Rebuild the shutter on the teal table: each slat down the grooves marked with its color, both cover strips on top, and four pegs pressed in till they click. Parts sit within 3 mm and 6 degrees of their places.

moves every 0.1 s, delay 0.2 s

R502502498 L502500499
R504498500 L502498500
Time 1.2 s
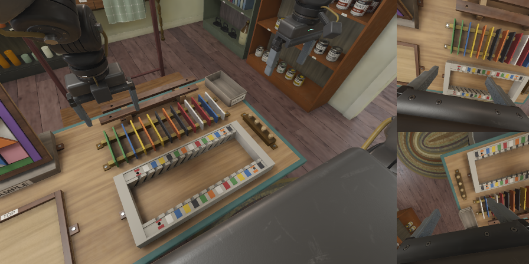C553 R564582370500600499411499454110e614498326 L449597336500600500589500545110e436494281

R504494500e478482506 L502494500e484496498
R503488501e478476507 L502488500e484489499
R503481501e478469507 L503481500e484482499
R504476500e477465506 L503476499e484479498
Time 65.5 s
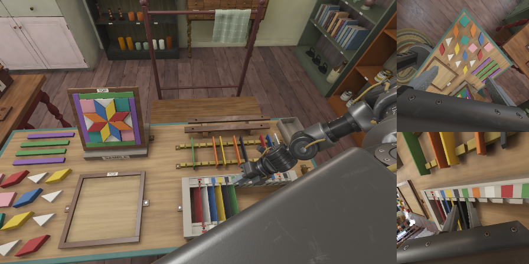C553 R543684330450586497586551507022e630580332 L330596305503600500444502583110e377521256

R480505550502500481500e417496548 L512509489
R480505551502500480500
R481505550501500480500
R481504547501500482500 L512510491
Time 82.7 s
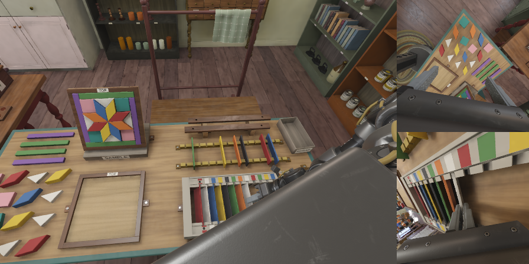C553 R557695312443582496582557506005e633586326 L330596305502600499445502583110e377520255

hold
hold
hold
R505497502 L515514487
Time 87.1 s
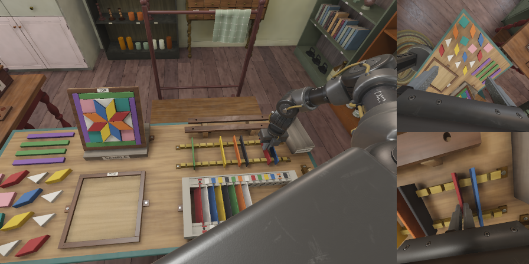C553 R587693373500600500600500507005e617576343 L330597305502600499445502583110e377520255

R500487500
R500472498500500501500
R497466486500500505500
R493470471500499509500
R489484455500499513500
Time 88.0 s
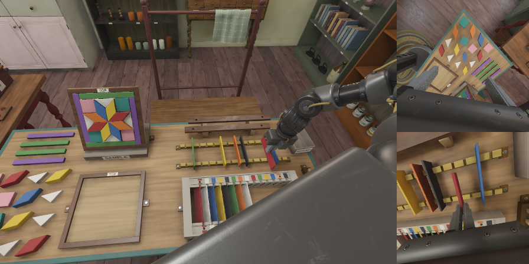C553 R582679358486599502599514509005e634566332 L330597305502600499445502583110e377520255

R484503440500499519500
R484503440500500519500
R485504441499500518500
R488509449500500516500
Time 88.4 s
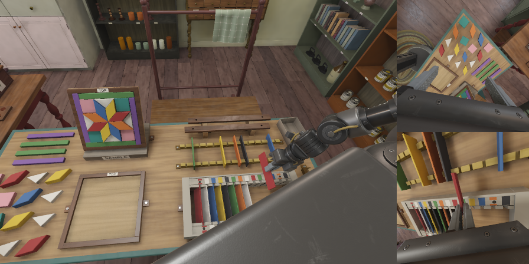C553 R576678335463593502592537510005e644566321 L330597305502600499445502584110e377520255

R491514460500500512500
R495516476500500507500
R498513491499500503500
Re495507505
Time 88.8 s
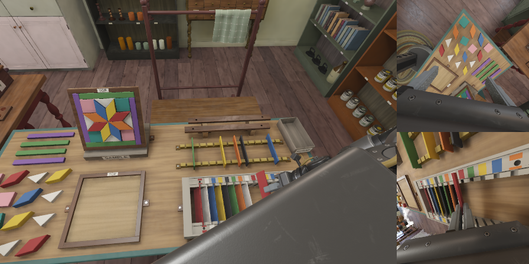C553 R570680316444583503583555511005e645570318 L330597305502600499445502583110e376520255

hold
hold
hold
hold
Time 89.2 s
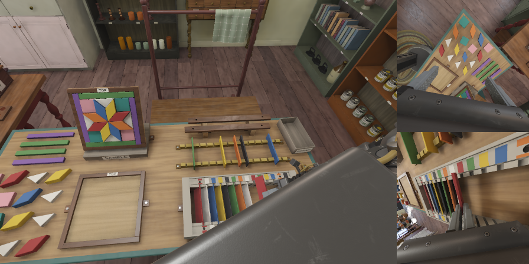C553 R569682313442582502581557511005e645573318 L330597305502600499445502583110e377520255

hold
R501509499
R501514498
R501515497497501500500
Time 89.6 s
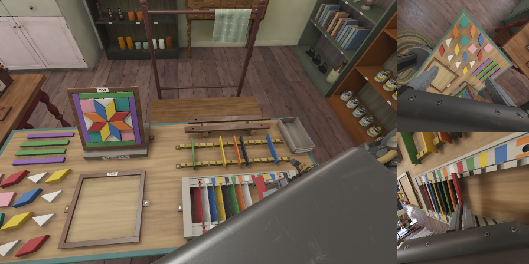C553 R569682313442582502581557511005e645573318 L330596305502600499445502583110e377520255

R500514498494502500500
R494518499493501500500
R487524500495499499500
R485525500
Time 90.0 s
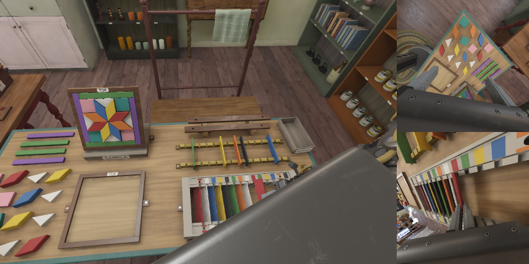C553 R569686312442582499581558507005e643576319 L330596305502600499445502583110e377520255

R488521500
R494513499
hold
hold
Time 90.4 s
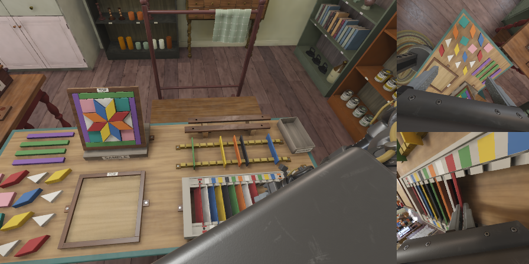C553 R564694312443582496582557507005e638583322 L330596305502600499445502583110e377520255

hold
hold
R501504500499501501510
R501504500499501501507
hold
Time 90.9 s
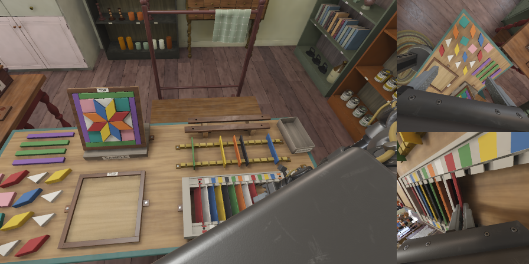C553 R564694312443582496582557507005e637584322 L330596305502600499445502583110e377520255

R501503500500500500500
R505496503
R512484508
R511477520
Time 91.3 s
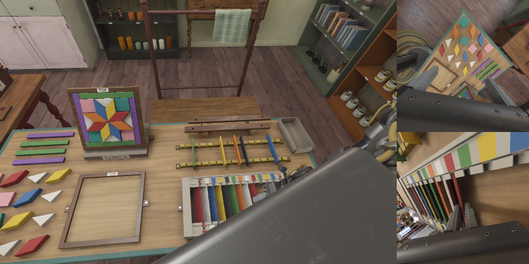C553 R564694312443582496582557506012e637584322 L330596305502600499445502583110e377520255

R502478535
R485486544500500497510
R470495543500500492500e472501532
R458501538500500488500e456510543
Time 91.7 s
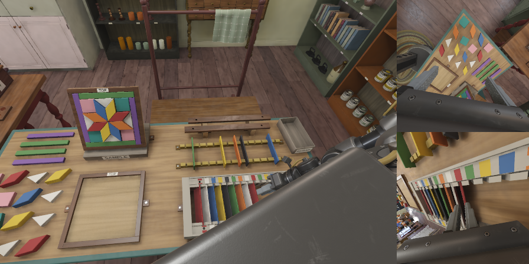C553 R566686320443582496582557506012e641576322 L330596305502600499445502583110e377520255

R453504534501500487500
R452504532501501487500
R453504531501501487500
R453504531501500487500
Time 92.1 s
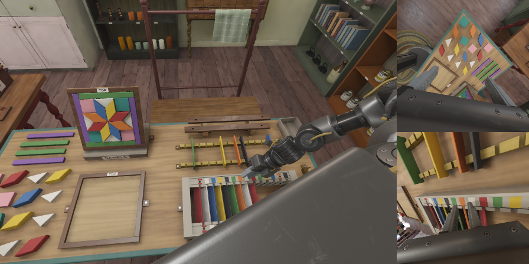C553 R552684335454589497589546507022e631577331 L330596305502600499445502583110e377520255

R453504531501500487500e407506547
R452504532501500487500
R452504532501500487500
R452504530500500487500
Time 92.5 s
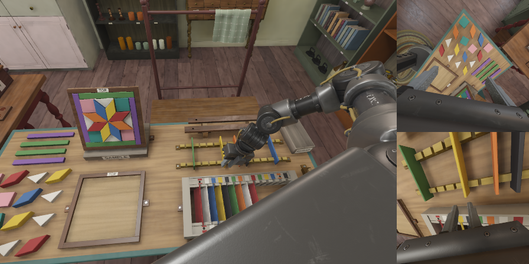C553 R533685348470596498595530507022e610581346 L330596305501600499445502583110e376520255

R453503530500500487500
R456503529501500487500
R460502527501500488500
R470502520501500491500
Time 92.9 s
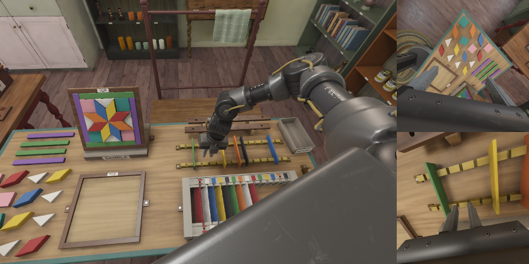C553 R515686360488599499599512507022e581581355 L330597305502600499445502583110e377520255

R484501511
R496502504
hold
R504502500
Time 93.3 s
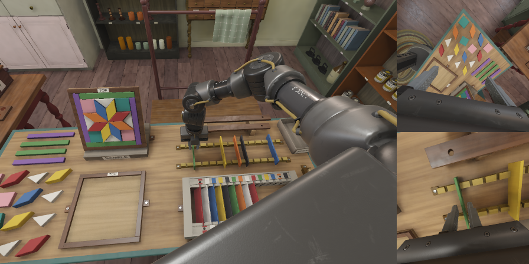C553 R502686369500600500600500507022e558582355 L330597305502600499445502583110e377520255

R503502500
hold
hold
hold
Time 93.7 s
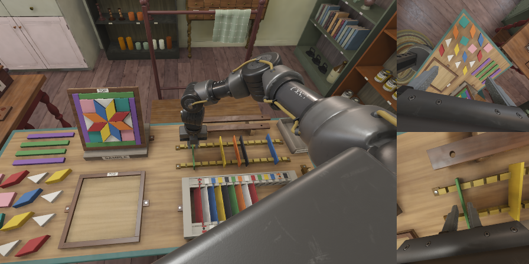C553 R501686370500600500600500507022e557582355 L330596305501600499445501583110e376520255

R503501499
R504500499
hold
hold
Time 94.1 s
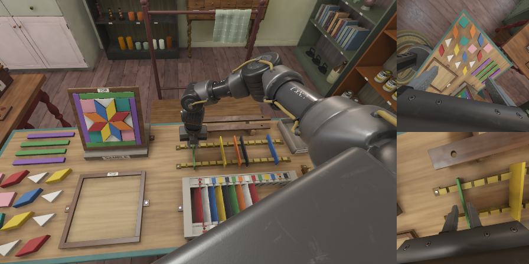C553 R501686370500600500600500507022e557582355 L330597305502600499445502583110e377520255

hold
R503508495
R503515490
R503520490
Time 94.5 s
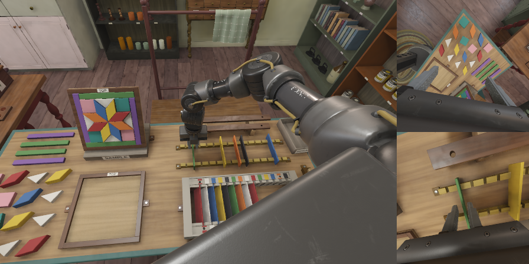C553 R501686369500600500600500507022e557581356 L330597305502600499445502583110e377520255

R502519495
R502512498
R503506499
hold
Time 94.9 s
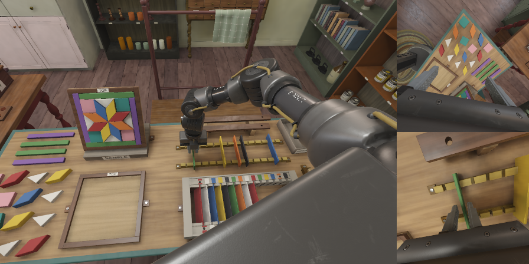C553 R501692367500600500600500507022e556586354 L330597305502600499445502583110e377520255

R503501500500500500478 L516514486
hold
hold
hold
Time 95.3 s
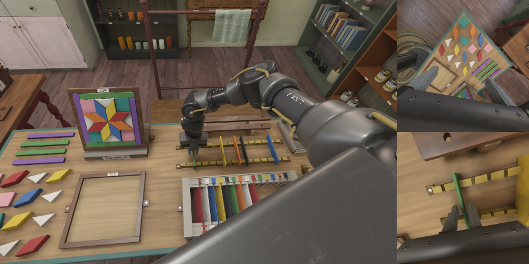C553 R501693367500600500600500507018e556586354 L330597305502600499445502583110e377520255

R502499499
R502485499
R504471498500499501500e481478505
R514464492500499503500
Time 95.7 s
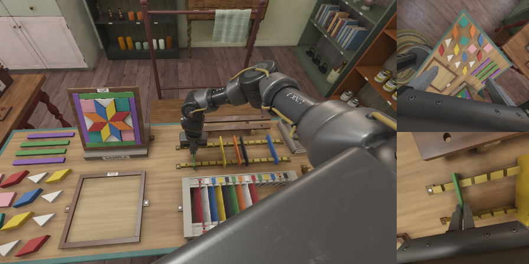C553 R501693366500600500600500507005e556586354 L330597305501600499445501583110e377520254

R527468484500499506500
R540481475500500508500
R547495471500500510500
R549502468500500511500
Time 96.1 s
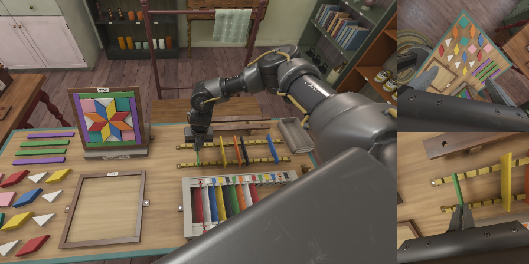C553 R508679362495600501600505508005e568577357 L330597305502600499445502583110e377520255

R549503468500499512500
R548503468500499511500
R548503467500499511500e542501484 L515515486496502500500
R548503467500499511500e541499481
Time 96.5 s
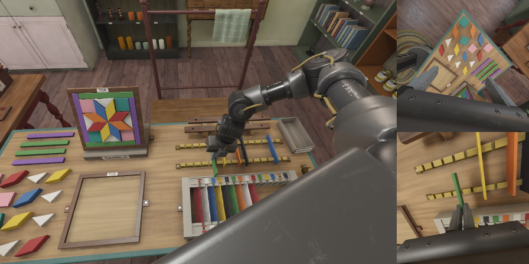C553 R525678350481598502598519508005e595578353 L330596305501600499445502583110e376520254

R548503467500499512500e540497478 L515514486
R550504467499500512500
R549503467499500512500
R548503467499500512500
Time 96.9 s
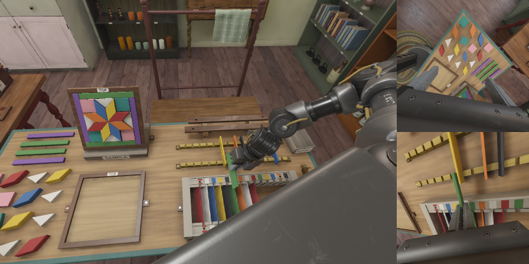C553 R544678337467594502594533509005e622577340 L330596305502600499445502584110e377520255

R546502467500499512500
R546503467500499512500
R546504467500500511500
R540509473500500510500
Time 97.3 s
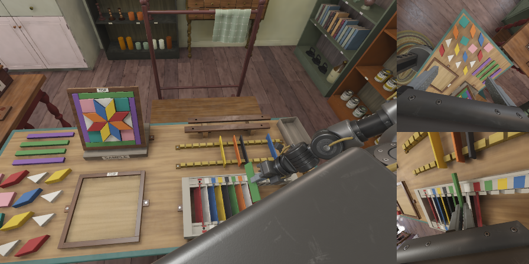C553 R562678324453588502588547510005e640571324 L330596305502600499446502584110e376520255

R531513479500500508500
R519515488
R507512495
R501509500
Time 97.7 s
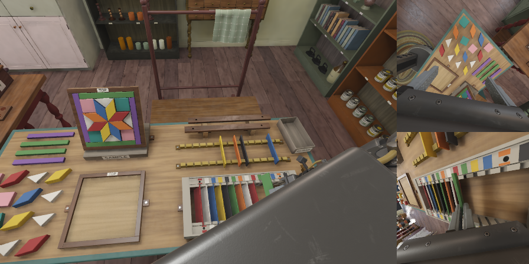C553 R576680314443582502581557511005e647568315 L330596305502600499445502584110e376520255

hold
hold
hold
R502503500
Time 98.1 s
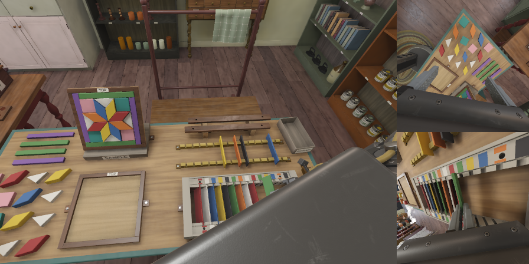C553 R577682313442582502581557511005e647570315 L330597305502600499445502584110e377520255

R502506500
R501511499
R500514498498501500500
R500514497495502500500
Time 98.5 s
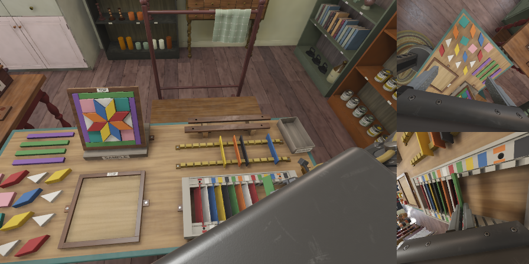C553 R577682313442582502581557511005e647570315 L330596305502600499445502584110e377520255

R496516498493502500500
R490522500494500500500e482516518
R486525500
R487523499
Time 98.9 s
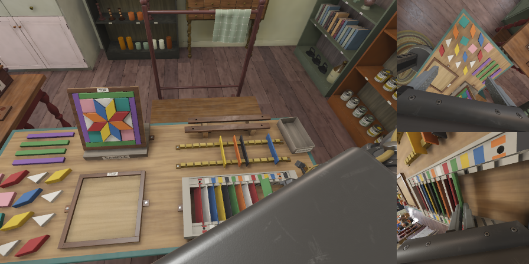C553 R576687313442582498582558507005e645574317 L330596305502600499445502584110e377520255

R491517499
R496510499
hold
R501504500499500500500
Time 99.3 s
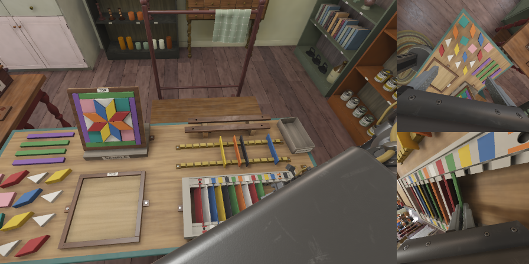C553 R571694312443582496582557506005e640581321 L330597305502600499445502584110e377520255

hold
hold
R501503500500501500510
R501503500500501500507
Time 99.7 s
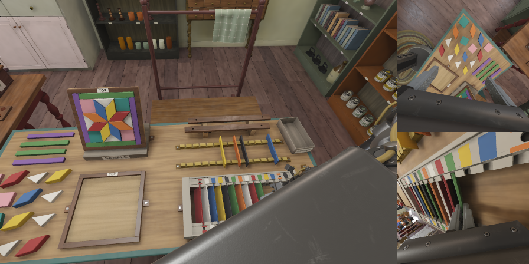C553 R571694312443582495582557506005e639582321 L330597305502600499445502584110e376520255

hold
hold
R503502501
R508492504
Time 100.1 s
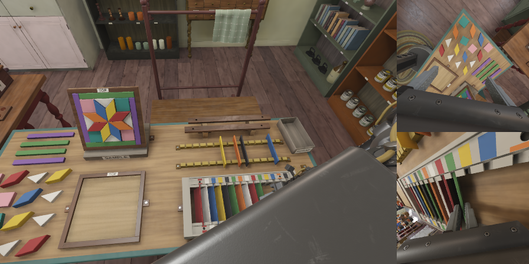C553 R571694313443582496582557506012e639582321 L330597305502600499445502584110e376520255

R513482510
R510478525
R501481538500500500510
R487489546500500495500
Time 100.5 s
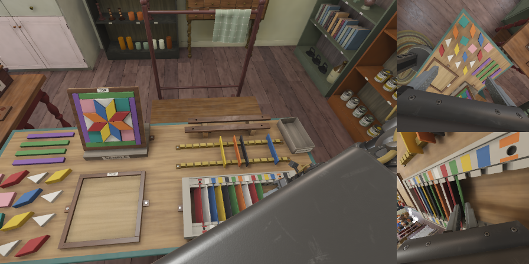C553 R574689315443582496582557506012e642577320 L330597305502600499445502584110e377520255

R477497546500500490500
R469502544500500486500
R466504542501500484500e456510544
R466505540501500484500e446511549
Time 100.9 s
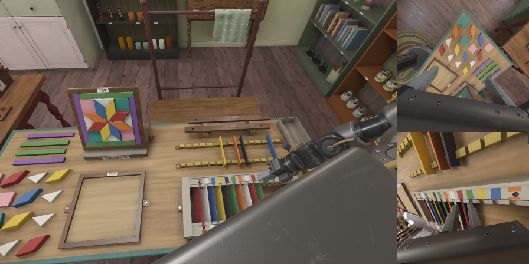C553 R568684332450587496586550507022e641572323 L330597305502600499445502584110e376520255

R466505540502500484500e436510552
R466505541501500484500
R466504541501500484500
R466504540501501484500
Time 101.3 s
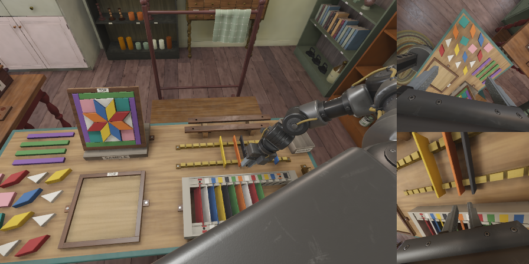C553 R555685348470595498595530508022e628575336 L330596305502600499445502584110e377520255

R467504538501501485500
R469504535501500486500
R474504530501500488500
R483503520500500492500
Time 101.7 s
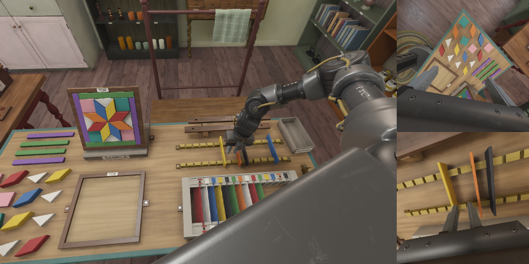C553 R542685364491600500599509507022e605577349 L330596305502600499445502584110e377520255

R492502510
R499502503
hold
hold
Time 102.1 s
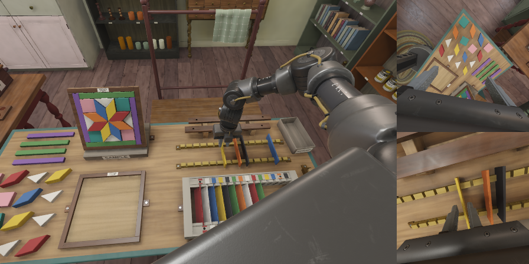C553 R536685372500600500600500507022e589578355 L330597305502600499445502584110e377520255

hold
hold
hold
hold
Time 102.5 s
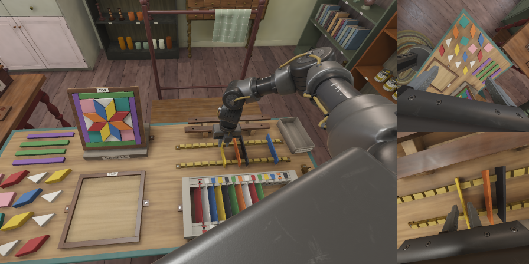C553 R535685372500600500600500507022e588578355 L330596305502600499445502584110e377520255

R502503500
hold
hold
hold
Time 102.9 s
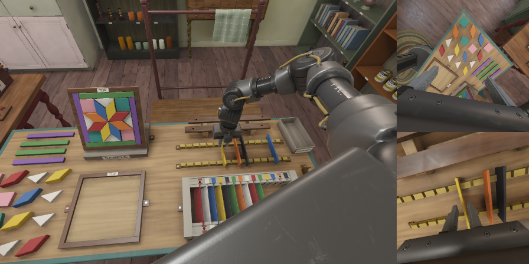C553 R535686372500600500600500507022e588578355 L330596305502600499445502584110e377520255

R501509496e471501504
R502516491
R502520491
R502519495
R501513499
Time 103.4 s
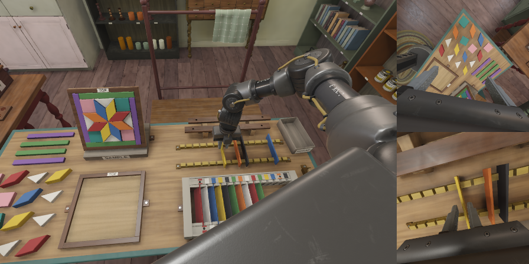C553 R536689370500600500600500507022e587580355 L330597305502600499445502584110e377520255

hold
hold
R502501499500500500478
hold
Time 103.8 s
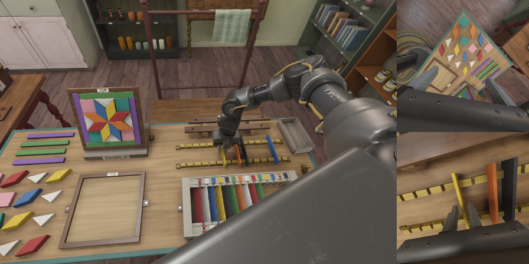C553 R535693369500600500600500507022e586583354 L330597305502600499445502584110e377520255

R502502500
hold
hold
hold
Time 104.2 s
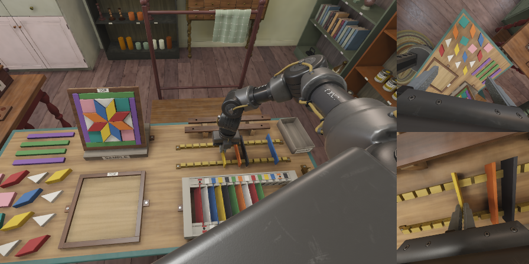C553 R536693369500600500600500507005e586583354 L330597305502600499445502584110e377520255

R501499500
R501485500
R503470498500500501500
R512465488500500505500
R524471476500499508500
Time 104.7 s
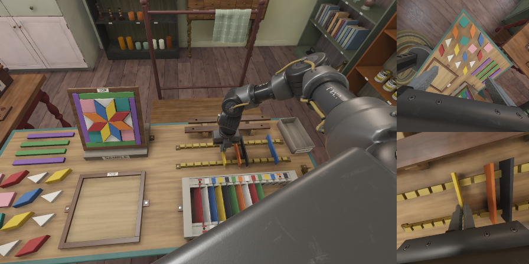C553 R535689369500600500600500507005e586581354 L330597305502600499445502584110e377520254

R535484465500499512500
R540495459500499514500e546493483
R542502455500499515500e545496478
R541503456500500515500
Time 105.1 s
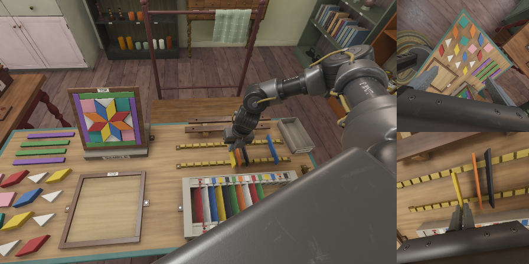C553 R544679359489599501599511508005e605574351 L330597305502600499445502584110e377520255

R540504455499500515500
R540504455499499515500
R540504454500499515500
R541504454500500515500
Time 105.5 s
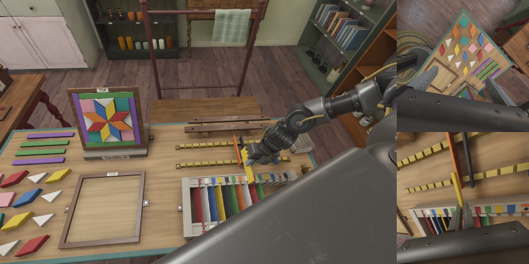C553 R559678342470595502595530509005e630571335 L330597305502600499445502584110e376520255

R541504455500500515500
R539504457500500515500
R534509463500500513500
R527514471500500510500
